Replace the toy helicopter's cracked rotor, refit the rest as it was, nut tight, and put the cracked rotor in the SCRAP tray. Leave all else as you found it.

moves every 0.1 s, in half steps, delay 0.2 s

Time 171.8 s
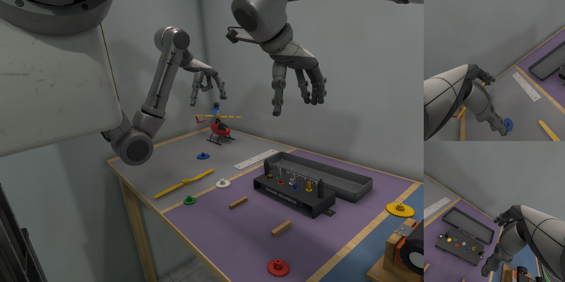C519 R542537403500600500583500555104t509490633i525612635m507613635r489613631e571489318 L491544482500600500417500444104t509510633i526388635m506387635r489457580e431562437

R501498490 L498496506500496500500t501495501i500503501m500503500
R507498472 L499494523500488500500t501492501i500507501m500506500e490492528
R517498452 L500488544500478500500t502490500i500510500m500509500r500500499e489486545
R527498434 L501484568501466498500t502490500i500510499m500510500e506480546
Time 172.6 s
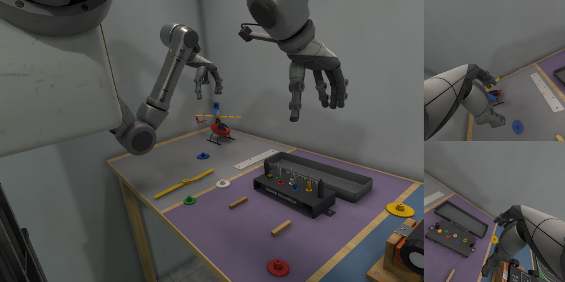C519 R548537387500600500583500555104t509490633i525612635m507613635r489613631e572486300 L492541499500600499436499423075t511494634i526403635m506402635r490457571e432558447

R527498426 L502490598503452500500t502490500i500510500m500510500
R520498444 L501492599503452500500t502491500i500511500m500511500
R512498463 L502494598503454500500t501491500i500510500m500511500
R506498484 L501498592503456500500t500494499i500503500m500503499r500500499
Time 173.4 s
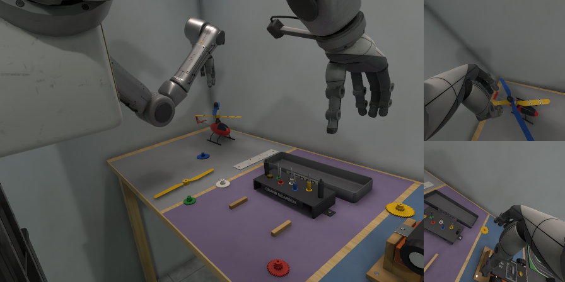C519 R557537367500600500583500555104t509490633i525612635m507613635r489613631e565478271 L494538539500600499496499400038t514476634i526422635m506422635r489457571e447543462

L499496502t500499500i500501500m500501500r501500500
L498498499t500497500i500502500m500502500
Lt499506501i500498500m500498501
Li500499500
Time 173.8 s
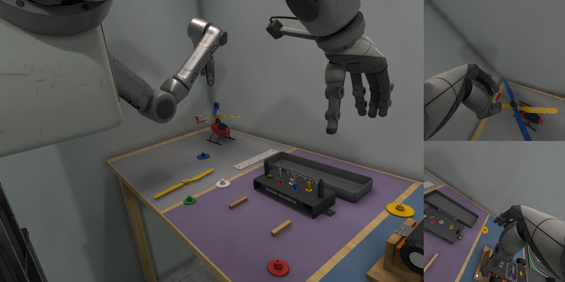C519 R556537367500600500583500555104t509490633i525612635m507613635r489613631e565478271 L494538542500600500502500400028t515470633i525426635m507426634r489457571e449540464

Lt500502501
R497496500 L497498497
R496496499
hold
hold
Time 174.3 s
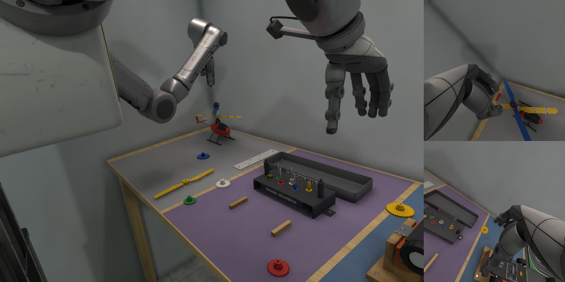C519 R556537367500600500583500555104t509490633i525612635m507613635r489613631e565478271 L494538542500600500501500400032t515474634i525425635m507425635r490457571e448540464

hold
L498496499e487496513
Le454490537
Le428482555
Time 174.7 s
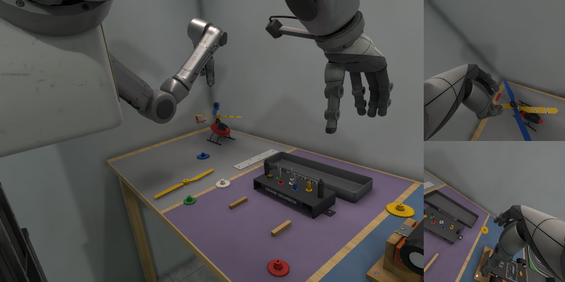C519 R556537367500600500583500555104t509490633i525612635m507613635r489613631e565478271 L494538542500600500501500400032t515473634i525425635m507425635r490457571e448540464

L494500501e420474561
Le422462563
Le425452562
Le428442562
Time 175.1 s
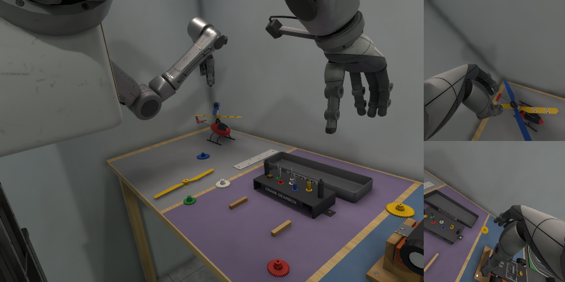C519 R556537367500600500583500555104t509490633i525612635m507613635r489613631e565478271 L494538542500600501502501400032t515473634i525425635m507425635r490457571e435537474

Le433434559
L497498497e440424554
Le445414551
Le453408547
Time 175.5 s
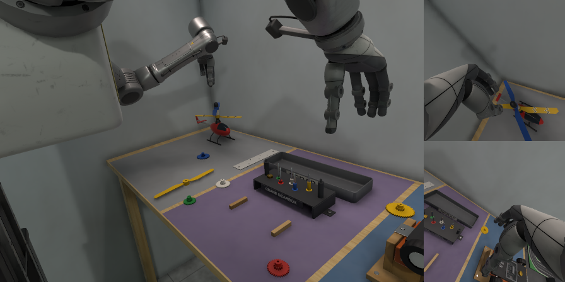C519 R556537367500600500583500555104t509490633i525612635m507613635r489613631e565478271 L494538542499600501501501400032t515473634i525425635m507425635r490457571e419526487

Le464406540
L497496500498500499500e472402534
L496496499e484424523
Le494464511
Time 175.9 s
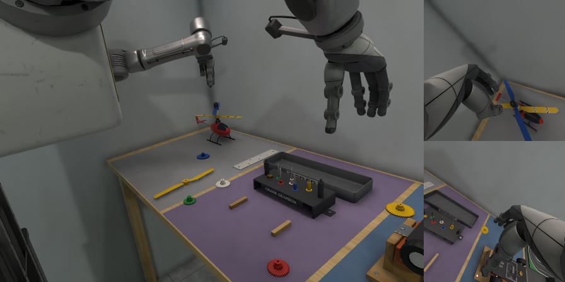C519 R556537367500600500583500555104t509490633i525612635m507613635r489613631e565478271 L494538542499600501501501400032t515473634i525425635m507425635r490457571e409507496

L497496497498500499500
hold
hold
L501504498500516500500
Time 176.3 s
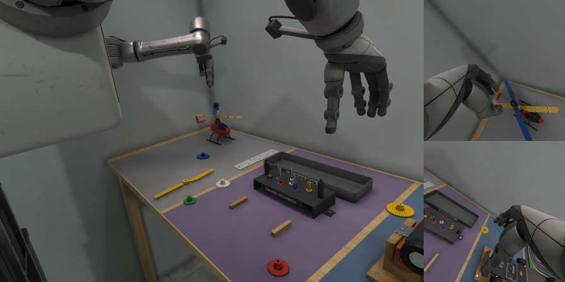C519 R556537367500600500583500555104t509490633i525612635m507613635r489613631e565478271 L494538542500600500502500400032t515473634i525425635m507425635r490457571e405497499

L503512500500536500500
L504516501500550500500
L504520501500558497500
L504520501500562497500
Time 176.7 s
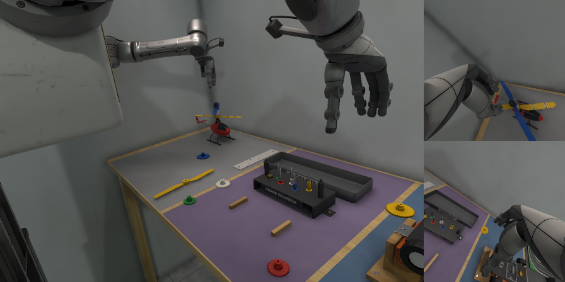C519 R556537367500600500583500555104t509490633i525612635m507613635r489613631e565478271 L494540542499600500484500401032t515473634i525425635m507425635r490457571e403496499

L506520499500562497500
L506520499500562500500
L507520501501564498500e486482501
L504518501500562497500
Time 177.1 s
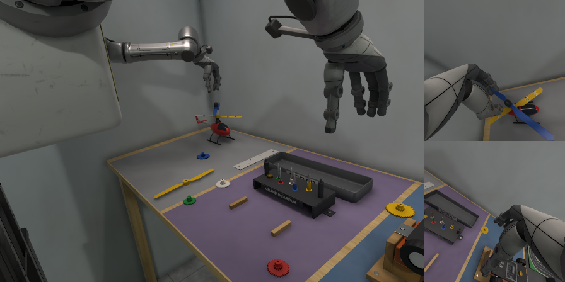C519 R556537367500600500583500555104t509490633i525612635m507613635r489613631e565478271 L496545543500600500443500418032t515473634i525425635m507425635r490457571e395494499

L503518500500558497500
L503520500500538497500
L501524498500516500500
L500516497500504500500
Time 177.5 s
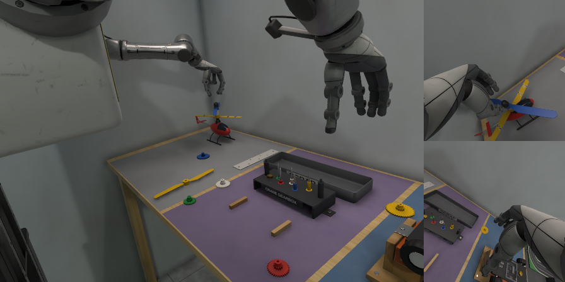C519 R556537367500600500583500555104t509490633i525612635m507613635r489613631e565478271 L497550543500600500414500450032t515473634i525425635m507425635r490457571e392490499

hold
hold
hold
hold
hold
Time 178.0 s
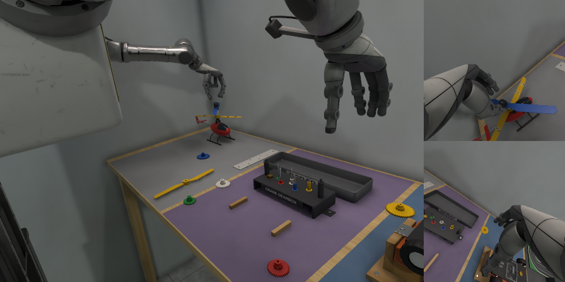C519 R556537367500600500583500555104t509490633i525612635m507613635r489613631e565478271 L497553543500600500412500453032t515473634i525425635m507425635r490457571e392491499

hold
L500496497
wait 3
L498518499
L497538500500502500500
L496542499
L497534497
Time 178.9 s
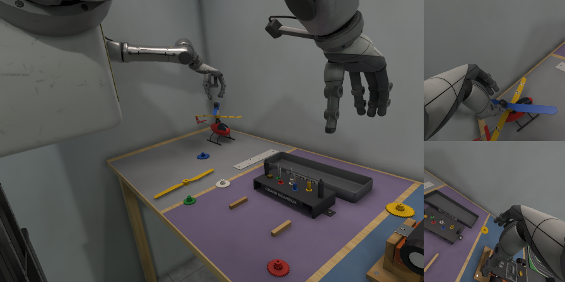C519 R556537367500600500583500555104t509490633i525612635m507613635r489613631e565478271 L497554543500600500412500453032t515473634i525425635m507425635r490457571e393492499

L498518499
hold
L498498496
L498498496t500498500m500501500
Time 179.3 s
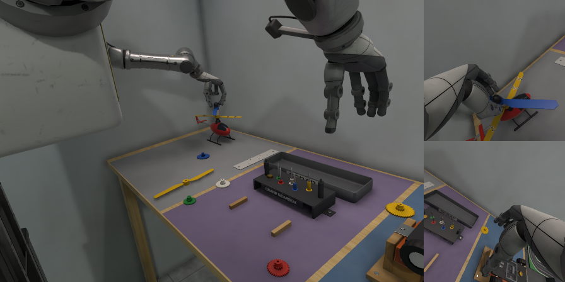C519 R556537367500600500583500555104t509490633i525612635m507613635r489613631e565478271 L497562544500600500411500454032t515473634i525425635m507425635r490457571e393496498

Lt501494500i500504500m500504500
hold
Lt501495500i500504500m500505500
Lt501496500i500504500m500504500
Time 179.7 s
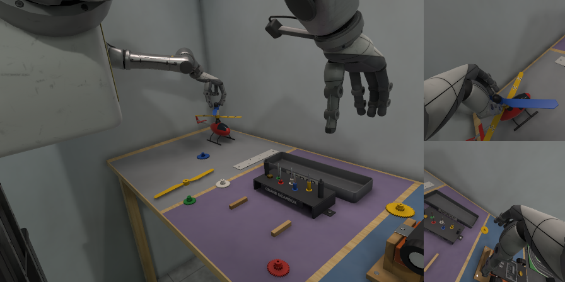C519 R556537367500600500583500555104t509490633i525612635m507613635r489613631e565478271 L497562544500600500411500454031t515472634i525425635m507426635r490457571e393496498

Lt501496500i500504500m500505500
Lt501496500i500504500m500505500
Lt500501500i500504500m500505500
Li500504500m500505500
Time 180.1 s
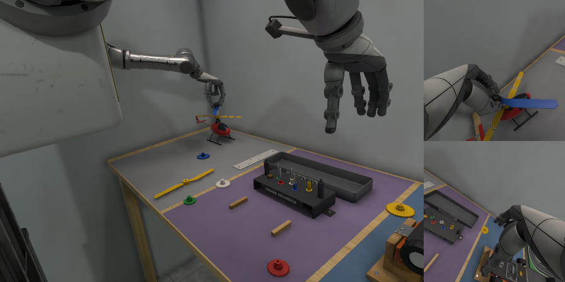C519 R556537367500600500583500555104t509490633i525612635m507613635r489613631e565478271 L497562544500600500411500454018t516466634i525432635m507432635r490457571e393496498

Lt500499500i500499500m500501500
Lt501487497i499503499m500503498r500500499
Lt502479494i499506498m500506497r500500497
Lt501485495i499506498m500505497
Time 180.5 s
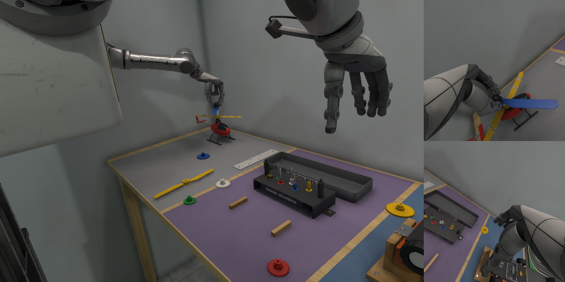C519 R556537367500600500583500555104t509490633i525612635m507613635r489613631e565478271 L497562544500600500411500454015t516467635i526435635m507437636r490457571e393496498

L500504497t501485495i499508498m500507497r500500497
L500512497500496500500t501482494i498509497m499509496r500500497
L500512497500470500500t502479492i498510496m499510496r500500497
L498510496499442502500t502476491i498511496m499510496r500500497
